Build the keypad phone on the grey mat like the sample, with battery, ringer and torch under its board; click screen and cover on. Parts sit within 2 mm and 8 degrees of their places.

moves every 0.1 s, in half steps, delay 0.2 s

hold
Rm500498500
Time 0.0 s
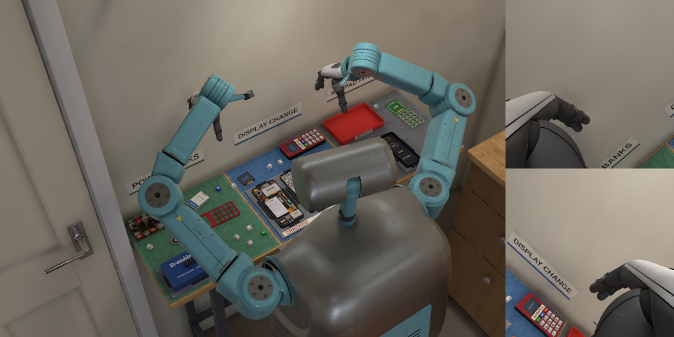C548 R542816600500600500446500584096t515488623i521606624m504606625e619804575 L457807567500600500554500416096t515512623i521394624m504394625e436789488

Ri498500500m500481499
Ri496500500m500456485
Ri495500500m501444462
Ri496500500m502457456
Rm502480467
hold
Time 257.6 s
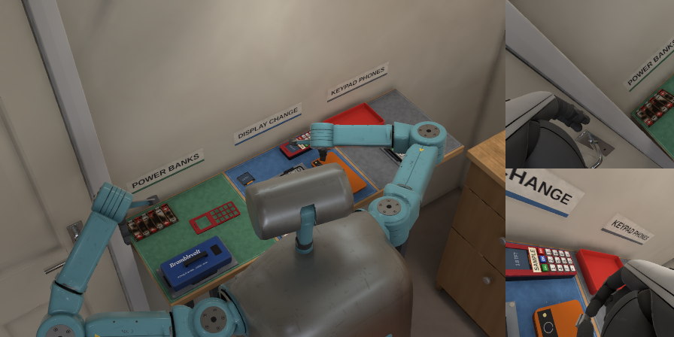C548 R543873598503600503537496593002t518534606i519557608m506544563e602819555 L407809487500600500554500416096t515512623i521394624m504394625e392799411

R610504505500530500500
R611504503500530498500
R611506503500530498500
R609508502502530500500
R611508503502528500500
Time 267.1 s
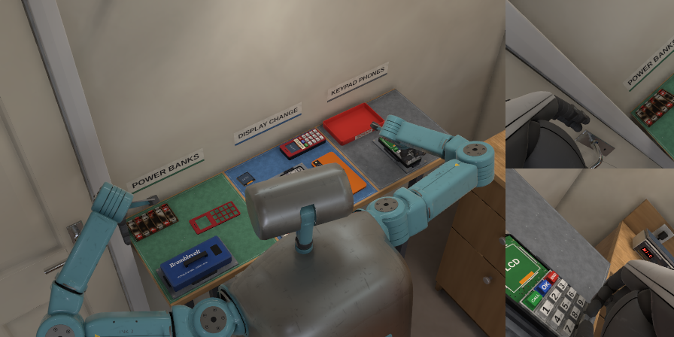C548 R609884601504600498587497549002t518534606i518558608m506545562e627816533 L407809487500600500554500416096t515512623i521394624m504394625e392799411

Rm500499505
R500498500m500499505
R498492500t500501500m500499505
R488486499m500500505
R471480499501500502500t500499500i500501500m500500505
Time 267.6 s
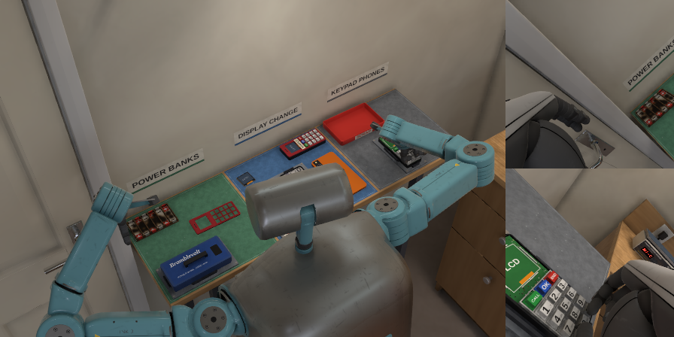C548 R609884601504600498587497549005t518532606i518561608m506544567e627816533 L407809487500600500554500416096t515512623i521394624m504394625e392799411

R445478499503498503500t499493502i499507500m500500504
R423480495503498503500t498488501i498512500
R403484492503496503500t497487500i498514499
R391488491505496503500t498490500m500500501e459508548
R386492492505496503500t499495499e453508550
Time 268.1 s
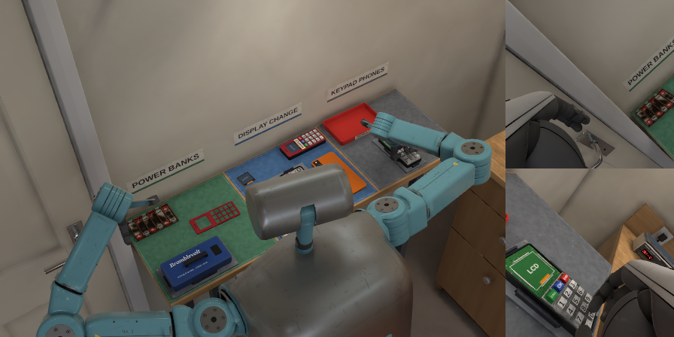C548 R598879600502600500587498550013t517527607i517567608m506543573e625817536 L407809487500600500554500416096t515512623i521394624m504394625e392799411

R386492492505496503500t501498500e443506554
R387496490505496503500
R385496492505496503500
R385498492505496503500
R386500492505496503500
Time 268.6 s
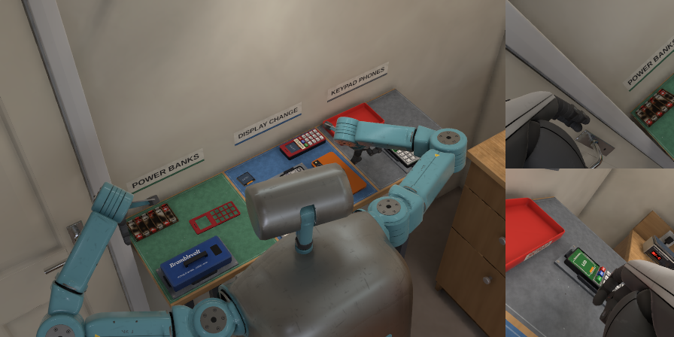C548 R569877597499600505585498553027t516518607i516577607m506543574e612819548 L407809487500600500554500416096t515512623i521394624m504394625e392800411

R387502490505496505500
R387504490505496505500
R385506490507496504500e406510530
R385508492507496504500e401502525
R386508492505496505500e399494518
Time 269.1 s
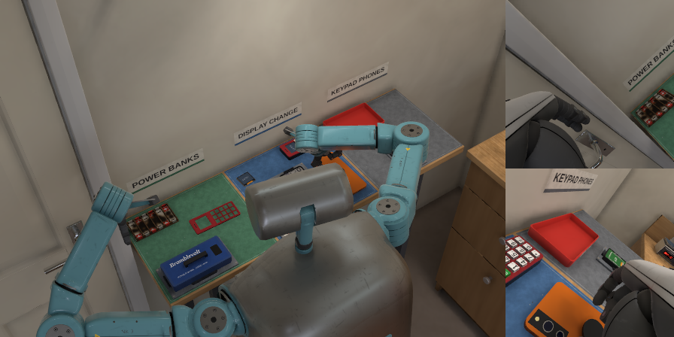C548 R538877594495599510583498556028t516518607i516577607m506543574e590823559 L407809487500600500554500416096t515512623i521394624m504394625e392800411

R387510490505496505500e399496510
R387512490507496506500e399506502
R386514492507496504500e401512494
R389516491505496503500e398512487
R393518490505496505500
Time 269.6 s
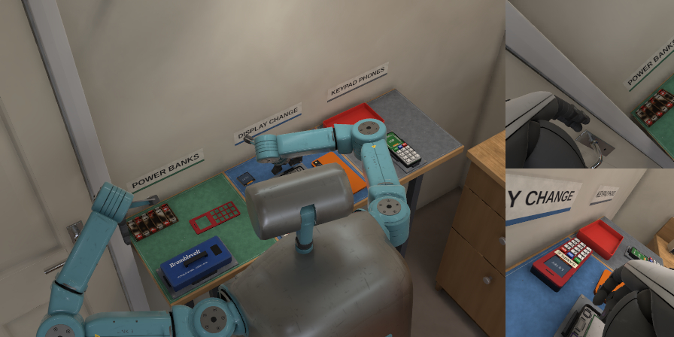C548 R508880592491598515581498558028t516518607i516577607m506543574e562823563 L407809487500600500554500416096t515512623i521394624m504394625e392799411

R411520492505496505500
R431522495
R455520497503498503500
R476516498
R492510500
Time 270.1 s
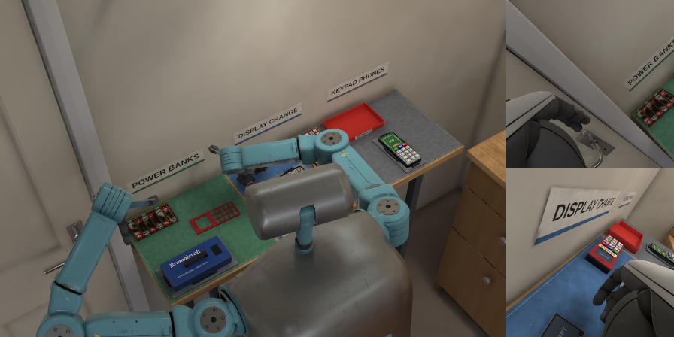C548 R483885589488598519580498560028t516518607i516577607m506543574e539827557 L407809487500600500554500416096t515512623i521394624m504394625e392799411

R498504500
hold
hold
R500504500
R500510502502498500500
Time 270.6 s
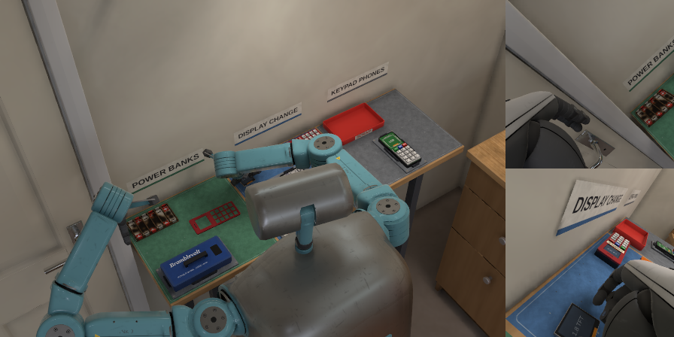C548 R479887589487597520579498561028t516518607i516577607m506543574e536829555 L407809487500600500554500416096t515512623i521394624m504394625e392800411

R500516502
R500518502503498503500
R500514500
R500510500500500500500
hold
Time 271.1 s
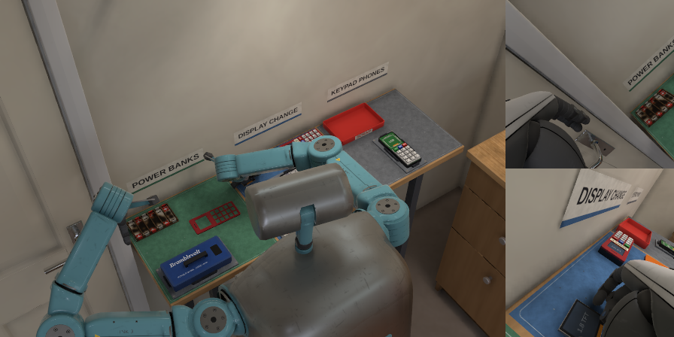C548 R479890589485597521578498562028t516518607i516577607m506543574e536830555 L407809487500600500554500416096t515512623i521394624m504394625e392800411

hold
Rt499499500
Rt500506500i500495501
hold
Rt501505499
Rt500499499i500499499
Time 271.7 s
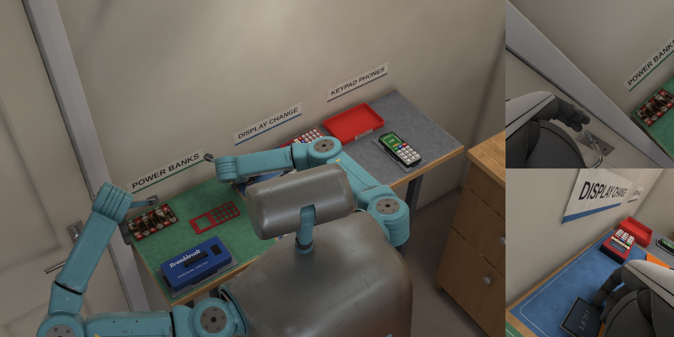C548 R479891589486597521579498562025t516520607i516575608m506543574e536831555 L407809487500600500554500416096t515512623i521394624m504394625e392800411

Rt500501499i501497498m500500499
Rt500502499i501496498m500500497
Rt500504499
Ri500496499m500500497
Rt500505499i500495499m500500497
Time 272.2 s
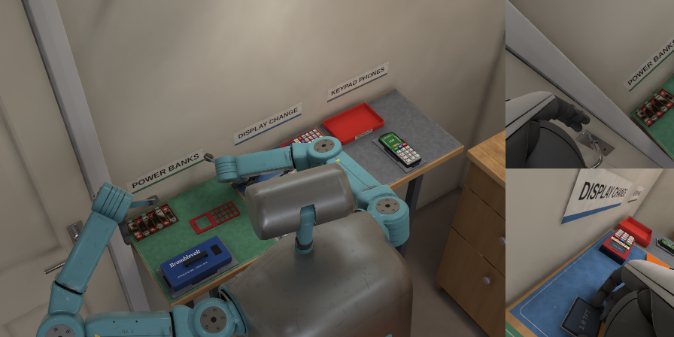C548 R479891589486597521579498562024t516519606i517574607m506544572e536831555 L407809487500600500554500416096t515512623i521394624m504394625e392800411

Rt500503499i500497499m500500497
Rt500502500m500500497
Rm500500497
hold
hold
hold
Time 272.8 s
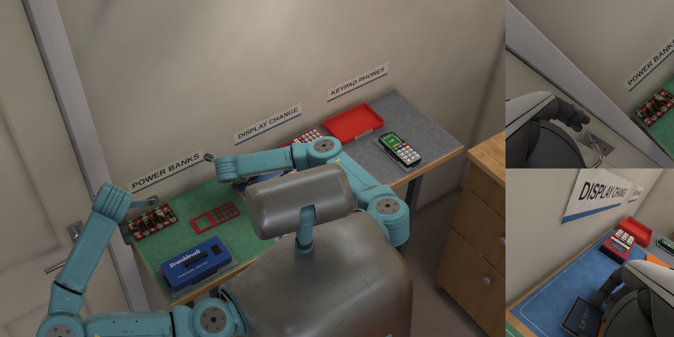C548 R479891589486597521579498562024t516520607i516574607m506544567e536831555 L407809487500600500554500416096t515512623i521394624m504394625e392800411

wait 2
R502496500
R502490500
R509478504
R521466507
R544462513500502500500e544472521
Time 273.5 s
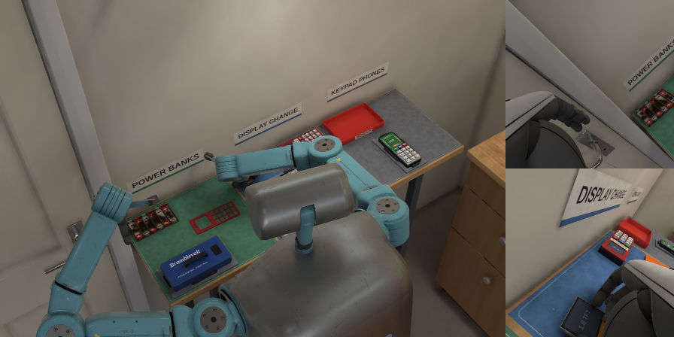C548 R479889589485597521579498562024t516520607i516574607m506544566e536831555 L407809487500600500554500416096t515512623i521394624m504394625e392800411

R564462518
R585470523500502500500
R597480526498504500500
R604490528t500503499m500501500
R606494529498504500500t500504499i501496499m500501499e598486506
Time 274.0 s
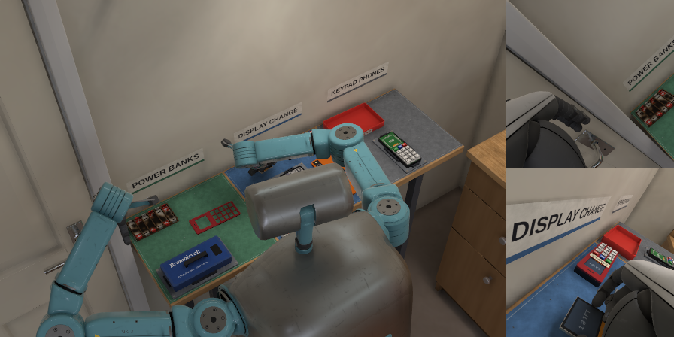C548 R495880594485597522579498561024t516520607i516574607m506544566e550825561 L407809487500600500554500416096t515512623i521394624m504394625e392800411

R608496529i501495499m500501498e597484499
R608494529500504500500t500505499e597486493
R606496529t500503499i500497499m500500498e594490486
R606494529499504498500t500504499i500496499e587490481
R608494529t500502499i500498499m500500501e587486474
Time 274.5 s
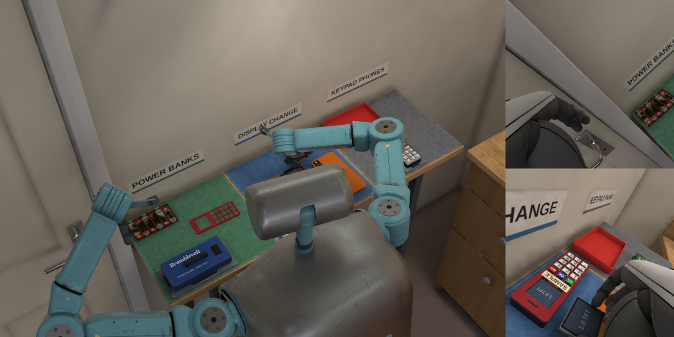C548 R523879602486597521581499558025t516520607i517573608m506545564e576822562 L407809487500600500554500416096t515512623i521394624m504394625e392800411

R608496529500504500500
R608498529500504500500m500500502
R606498530
R606498530500504500500
R608500529
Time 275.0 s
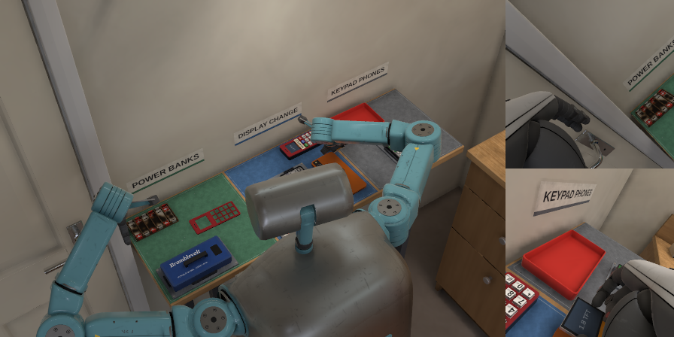C548 R551878611487597521583499556024t516520607i516574607m506545565e599819556 L407809487500600500554500416096t515512623i521394624m504394625e392800411

R609502527500504500500
R606504529
R600506527500502500500
R593510525500502500500
R574512518
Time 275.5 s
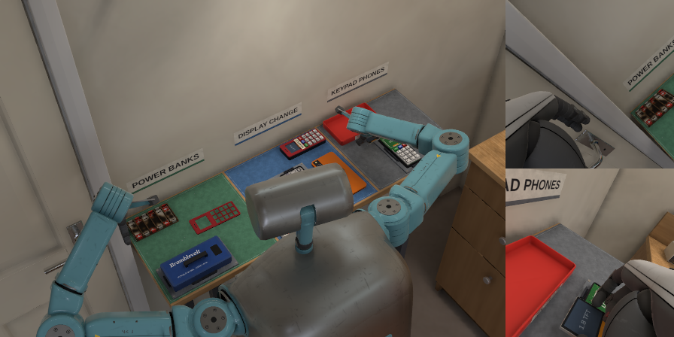C548 R580878619488597521584499554024t516520607i516574607m506545566e615818546 L407809487500600500554500416096t515512623i521394624m504394625e392800411

R554514514500502498500
R529514507
R512512503500502500500
hold
R500502500
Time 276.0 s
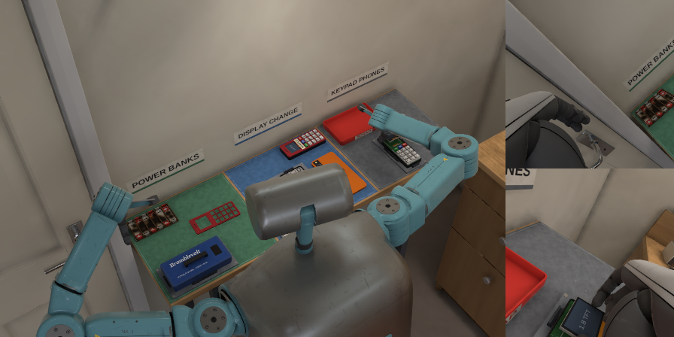C548 R594882623488597521585499553024t516520607i516574607m506545566e620818542 L407809487500600500554500416096t515512623i521394624m504394625e392800411

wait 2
R500502498
R502504499502500500500
R505508497505500503500
R505512495507498506500
R506512493505498503500
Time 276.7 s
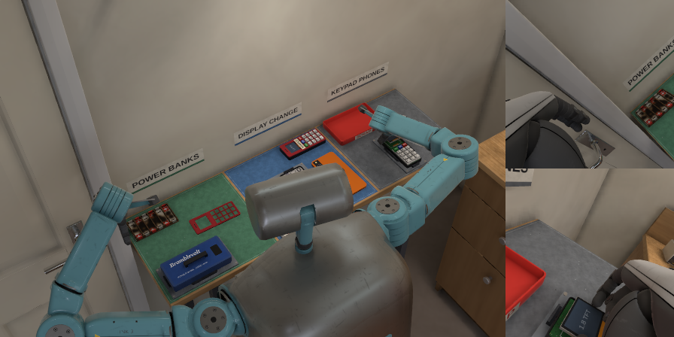C548 R595883623488597522585499552024t516520607i516574607m506545566e620818541 L407809487500600500554500416096t515512623i521394624m504394625e392799411

R505512495505500503500
R502510499
R500508500
R500506500
hold
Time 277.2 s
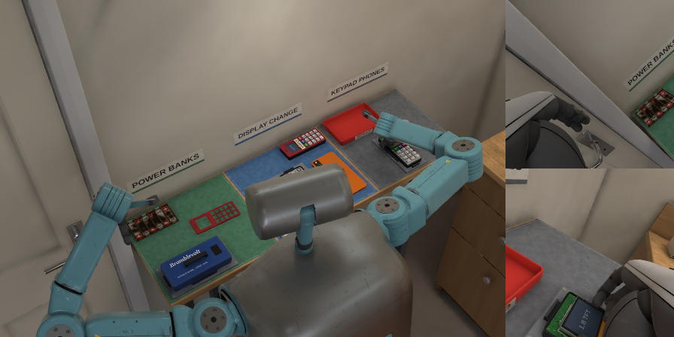C548 R596886622484595526585500553024t516520607i516574607m506545566e622818539 L407809487500600500554500416096t515512623i521394624m504394625e392800411

hold
Ri500498500m500500501
Rt500501500i500499500
Rt500499500i500501500m500500499
Rt500498500i500502500m500500499
hold
Ri500501500m500500502
Rm500499505
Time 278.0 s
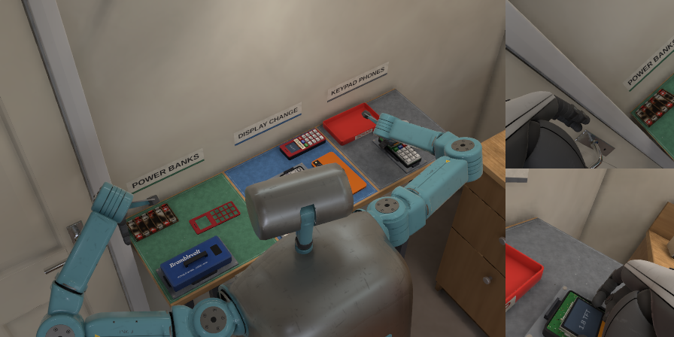C548 R596886622484595526585500553026t516519607i516575607m506545565e622819539 L407809487500600500554500416096t515512623i521394624m504394625e392800411

R500498500m500500506
R500496500499500498500m500500505
R500492502497500495500m500500504
R499490504495498495500
R501494502
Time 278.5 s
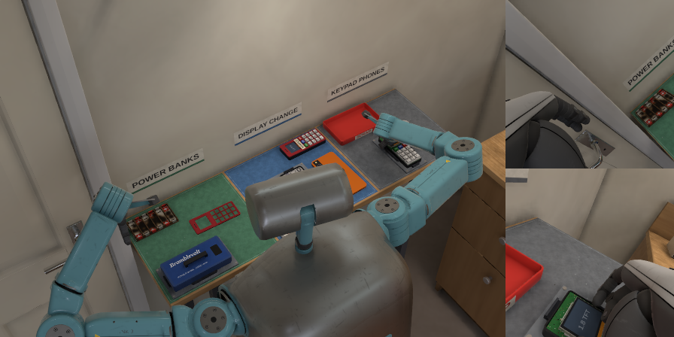C548 R596886622485596525585499553027t517518607i516576607m506544571e622819539 L407809487500600500554500416096t515512623i521394624m504394625e392799411

R502498500499500498500m500500501
hold
Rt500505500i500495500
hold
hold
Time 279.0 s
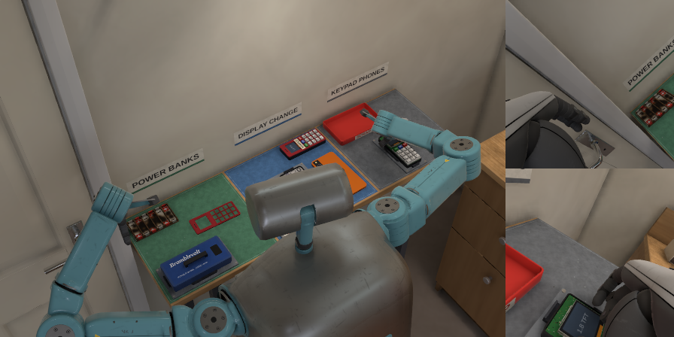C548 R596885623488597523585498553027t517518607i516576607m506544574e621819540 L407809487500600500554500416096t515512623i521394624m504394625e392799411

Ri500496500
Rt500501500
Rt500499500i500498500
Rt500500499i500497499
Rt500501500i500500501
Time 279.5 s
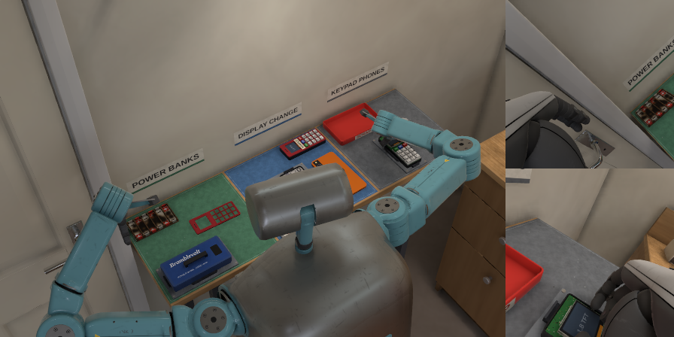C548 R596885623488597523585498553018t517523607i517569607m506544574e621819540 L407809487500600500554500416096t515512623i521394624m504394625e392799411

R500502500i500499500
R500504500t500503499i500497499m500500498
R500508500t500501500i500500499m500500501
R500510500i500501500m500500501
R500512500
R500514500t501500501i500502501
